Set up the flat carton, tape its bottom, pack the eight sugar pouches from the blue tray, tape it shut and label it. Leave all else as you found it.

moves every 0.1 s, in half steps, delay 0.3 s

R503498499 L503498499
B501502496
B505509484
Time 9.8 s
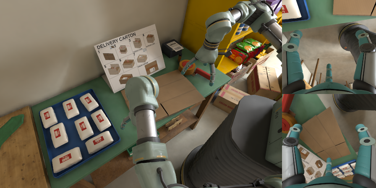C552 R576634384500600500445500417142t500418647i571541647m429541647e632580426 L505644315500600500555500583142t500582647i571459647m429459647e520594247

B511518468
B517526452
B522533440
L496500499 B526538430
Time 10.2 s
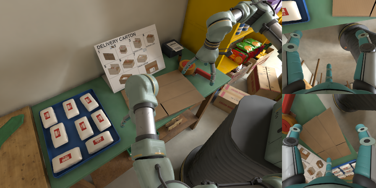C552 R577634385500600500443500418142t500418647i571541647m429541647e632580426 L504643318500600500558500582142t500582647i571459647m429459647e518594248

B529541424
B529541422
B528540425
B525536431
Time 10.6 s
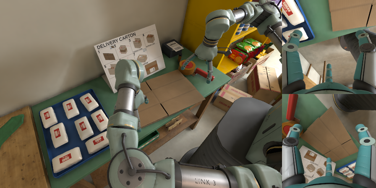C552 R577634390500600500430500429142t500418647i571541647m429541647e639580421 L493644336500600500570500571142t500582647i571459647m429459647e499594263

B521531441
B516524455
B510516471
hold
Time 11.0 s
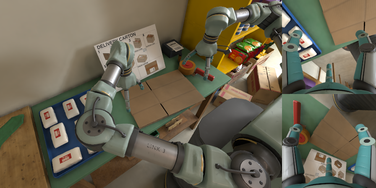C552 R579634396500600500417500444142t500418647i571541647m429541647e647580414 L486644360500600500583500555142t500582647i571459647m429459647e477594288

hold
hold
hold
hold
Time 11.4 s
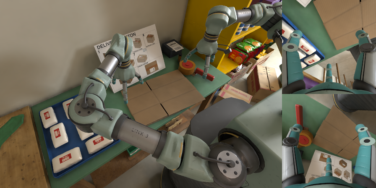C552 R580634398500600500413500450142t500418647i571541647m429541647e650580411 L485644369500600500587500549142t500582647i571459647m429459647e469594301

R497500501500496500500t500501500i499500500m501500500 Lt500499500i499501500m501501500
R503506503501476503500t500509500i492496500m508496500 L499506497504502495500t500491500i492505500m508505500
R508514507502452507500t500512500i490494500m510494500 L498510495505502491500t500488500i490506500m510506500
R511522510503432510500t500511500i491494500m509494500 L494516494507502486500t500489500i490505500m510505500
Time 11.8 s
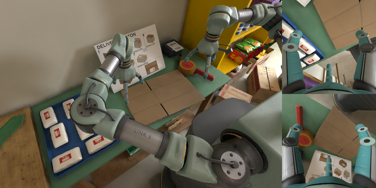C552 R581634398500600500413500450142t500418647i571541647m429541647e650580411 L486644369500600500587500550142t500582647i571459647m429459647e469594301

R510524514504422512500t500507499i491495499m509495499 L492520493508502484500t500492500i491505500m509505500
R509526516504420512500t500506500i491495500m509495500 L489524494508502484500t500494500i490505500m510505500
R509526516504420512500t500505500i491495500m509495500 L489524494508502484500t500495500i491506500m509506500
R509526516504420512500t500506500i490494500m510494500 L490524492508502484500t500495500i491506500m509506500
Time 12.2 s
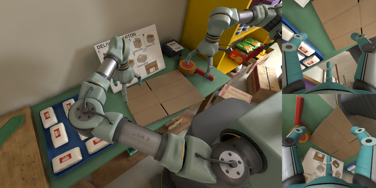C552 R581636400497600500428498431121t500431647i560534647m440534647e652581411 L485646368505600502587495549122t500569647i560466647m441466647e468596299

R509526516504418512500t500507500i490494500m510494500 L492522493510502484500t500493500i490506500m510506500
R509526516504418512500t500508500i490494500m510494500 L492522493510502484500t500492500i490505500m510505500
R509526516504418512500t500508500i490494500m510494500 L491524495510502484500t500492500i490506500m510506500
R509526516504418512500t500508500i490494500m510494500 L491524495509504482500t500492500i490506500m510506500
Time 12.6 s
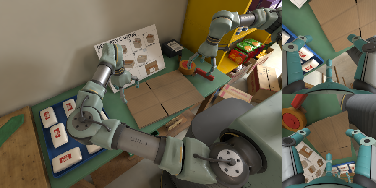C552 R582641402490600500463496407098t500439647i548528647m452528647e657585412 L484650368514599507587485547099t500562647i548473647m452473647e466600295

R511526517504418512500t500508500i490494500m510494500 L489524494509502482500t500492500i490506500m510506500
R509526516504418512500t500509500i489494500m511494500 L489522494508502484500t500491500i489506500m511506500
R509526516506420513500t500512500i489494500m511494500 L492522493508502484500t500489500i489506500m511506500
R509526516510420514500t500512500i489494500m511494500 L492522493507502486500t500488500i489506500m511506500
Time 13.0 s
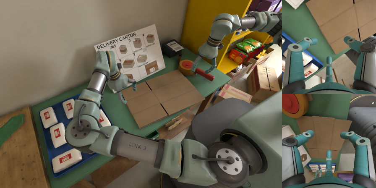C552 R583645405485599496507497400073t500449647i536521647m464521647e662588412 L482654367523597511586475545073t500551647i536480647m464480647e465605291

R509526516513422517500t500512500i489494500m511494500 L494520494507502486500t500487500i489506500m511506500
R509526516517422519500t500512500i495497500m505497500 L493518495507502487500t500487499i495503499m505503499
R509526516519422519500t500513500i495497500m505497500 L493516495507502487500t500487499i495503499m505503499
R509526516520422520500t500512500 L495514496508502488500t500493499i498501499m502501499
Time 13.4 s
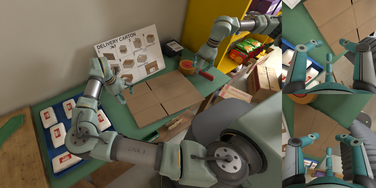C552 R584649407481598492548502412044t500463647i523513647m477513647e665592412 L481658366531594515584466543044t500537647i523487647m477487647e464609288

R509526516520422520500t500505498i490494496m510494496 L495514496506502489500t500496498i490506496m510506496
R509526516520422520500t500503500i499499500m501499500 L496514494506502489500t500498500i499501500m501501500
R509526516519422517500t500502500e520518497 L495512496505502491500t500497501
R509526516519422517500i504502501m496502501e520518497 L497510497505502493500t500498501
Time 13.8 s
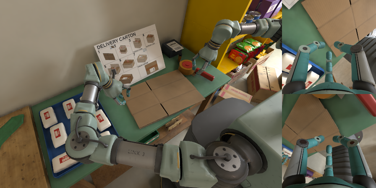C552 R585654410474596492579516440024t500479647i517510647m483510647e670595412 L480660366537591518582459540026t500524646i517490646m483490646e464612286

R509524516519422517500e516516497 L497508497505500493500t500499500i499500500m501500500
R509526516519422519500e516520497 L499506497t500492497i489506495m511506495
R509526516520424520500 L499506496502500494500t500498501i501499501m499499501
R509524516519428519500 L499506497t500496499i496502498m504502498
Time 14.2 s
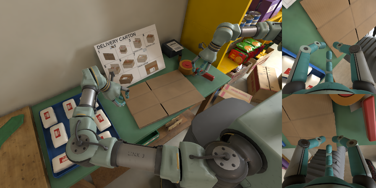C552 R586658413469594489594528479021t500481646i516509647m484509647e674599411 L479663366542589520580454538022t500521646i516491646m484491646e464615284

R508520513515436516500 L499504497501502496500t500503502i506497503m494497503
R505516510512450513500 Lt500502501
R504510506508466507500
hold
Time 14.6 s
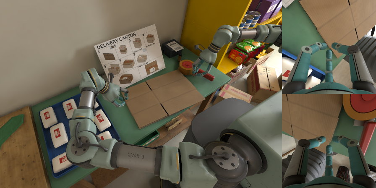C552 R587662415464592485590538520022t500481646i517509646m483509646e677602411 L479664365544587521579451538013t500517646i512493645m488493645e464616283

R502500501503492503500
hold
hold
hold
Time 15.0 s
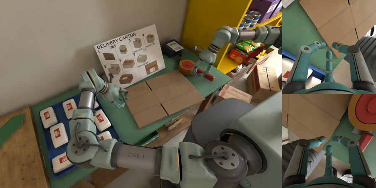C552 R587664417464592483583540538022t500481646i517509646m483509646e677603411 L478664365545587521578450537021t500519647i516491647m484491647e464616283

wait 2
R503496497 L503496497
L503494497
hold
R503496497
hold
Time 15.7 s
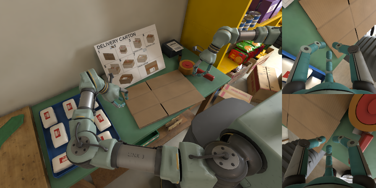C552 R587664417463591483583541539022t500481646i517509646m483509646e678604410 L479664365545587521578450537021t500519647i516491647m484491647e464616283

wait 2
R497522497501500496500 L499522497
R491548495503500492500 L495548496
R486574493503500491500 L491572495
R484580492506500489500 L491580495
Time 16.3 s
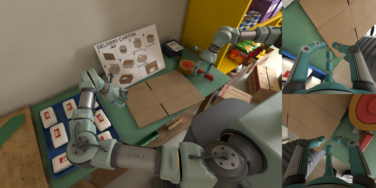C552 R587664416463591483583541539022t500481646i517509646m483509646e678604410 L479664365545587521578450537021t500519647i516491647m484491647e464616283

R488572492 L493574495
R490558492504500495500 L497562497
R494544492501500498500 L501548496
R492532493499500504500 L504536499
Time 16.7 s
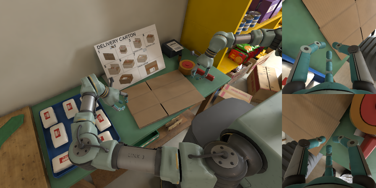C552 R586673416467593484584537539022t500481646i517509646m483509646e674607412 L477673365545587521578450537021t500519647i516491647m484491647e464620283

R486522491496500511500 L504524499
R480512491491500518500 L504512499
R475508487489500524500
R473504486489500526500 L504502499i501499500m500499500
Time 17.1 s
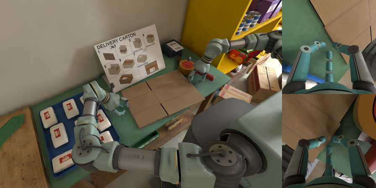C552 R584681415469594485585535540022t500481646i517509646m483509646e671611413 L477682364545587521578450537021t500519647i516491647m484491647e465624283

R473504486 L508502501
R475502487496500511500 L514500503i501498500m499498500
R475500487 L519500507
R475500487m500500501 L523500508501500498500i501498501
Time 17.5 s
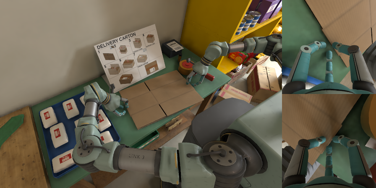C552 R580683413459589481581545538022t500481646i516509646m483510646e672616412 L477683365545587521578450537021t500519647i516492646m484492646e465625283

Ri501499501 L523502508502500494500
L523504508504500489500m498501501
L519506507508502484500
R486506491 L518508504510502478500m499504501
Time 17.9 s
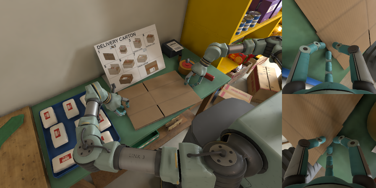C552 R577683412455587479579549537023t500481646i516512646m484512646e672617412 L478683365545587521579451537023t500519647i516488646m484488646e465625284

Ri500494500m500494500 L516508503512502472500i501505501m499505501
Ri500493500m500493500 L514508503513502471500m500506501
R488504492i500492500m500492500 L514508503513502471500i501507501m500507501
R488500492i500491500m500491500 L516506503513502471500m500508501
